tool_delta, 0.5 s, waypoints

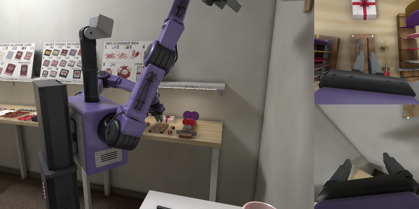R 292 -178 970, 80 44 41, 32 27 -91, 94. L 15 426 1375, 24 86 44, 88 -1 -47, 18. Base. Camera 496, 0 23 97, 100 0 0

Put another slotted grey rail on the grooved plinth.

R500500500 L489581486465499561500 B500500500
